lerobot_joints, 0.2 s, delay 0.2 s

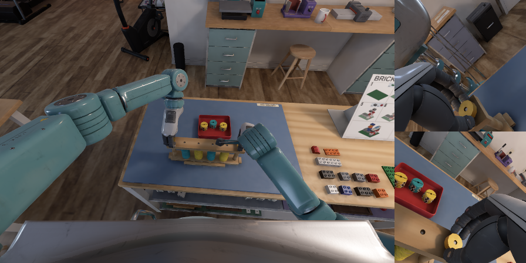R joints 10 17 -34 121 -12 -96 53, 400 -166 160, 0 0 -100, 94 -34 0, 24, tips 16 27 125, 24 66 125, 6 68 125. L joints 68 6 -82 49 92 -107 -140, 422 95 159, -1 0 -100, 100 -8 -1, 18, tips 14 -30 124, 23 -65 125, 6 -61 124. Torso joints 442. Base. Head 0 56. Camera 101 -2 687, 56 0 -83, 0 -100 0
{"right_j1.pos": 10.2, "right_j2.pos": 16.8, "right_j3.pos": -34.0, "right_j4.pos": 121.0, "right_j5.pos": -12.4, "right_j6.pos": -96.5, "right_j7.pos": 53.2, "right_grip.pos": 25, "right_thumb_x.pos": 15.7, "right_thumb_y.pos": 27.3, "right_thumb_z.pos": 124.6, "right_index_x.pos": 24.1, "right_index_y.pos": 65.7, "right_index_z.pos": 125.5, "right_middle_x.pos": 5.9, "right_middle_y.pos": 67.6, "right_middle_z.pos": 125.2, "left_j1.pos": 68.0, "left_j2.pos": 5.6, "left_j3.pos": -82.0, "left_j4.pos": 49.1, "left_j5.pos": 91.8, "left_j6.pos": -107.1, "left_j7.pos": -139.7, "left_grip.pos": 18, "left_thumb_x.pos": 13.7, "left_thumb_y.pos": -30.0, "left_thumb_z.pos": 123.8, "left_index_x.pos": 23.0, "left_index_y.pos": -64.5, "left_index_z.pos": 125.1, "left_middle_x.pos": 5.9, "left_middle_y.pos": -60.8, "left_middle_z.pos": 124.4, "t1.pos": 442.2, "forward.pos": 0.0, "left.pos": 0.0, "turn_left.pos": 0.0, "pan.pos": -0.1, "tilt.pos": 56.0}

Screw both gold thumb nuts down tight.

{"right_j1.pos": 10.0, "right_j2.pos": 17.2, "right_j3.pos": -33.8, "right_j4.pos": 120.7, "right_j5.pos": -11.5, "right_j6.pos": -95.2, "right_j7.pos": 52.6, "right_grip.pos": 0, "right_thumb_x.pos": 17.3, "right_thumb_y.pos": 51.9, "right_thumb_z.pos": 115.8, "right_index_x.pos": 22.1, "right_index_y.pos": 52.9, "right_index_z.pos": 121.5, "right_middle_x.pos": 5.9, "right_middle_y.pos": 55.6, "right_middle_z.pos": 120.7, "left_j1.pos": 68.0, "left_j2.pos": 6.1, "left_j3.pos": -82.0, "left_j4.pos": 49.5, "left_j5.pos": 91.7, "left_j6.pos": -107.1, "left_j7.pos": -139.7, "left_grip.pos": 2, "left_thumb_x.pos": 13.9, "left_thumb_y.pos": -49.8, "left_thumb_z.pos": 117.0, "left_index_x.pos": 21.8, "left_index_y.pos": -50.5, "left_index_z.pos": 120.1, "left_middle_x.pos": 6.1, "left_middle_y.pos": -55.3, "left_middle_z.pos": 121.8, "t1.pos": 442.2, "forward.pos": -0.1, "left.pos": 0.0, "turn_left.pos": 0.0, "pan.pos": -0.1, "tilt.pos": 56.0}
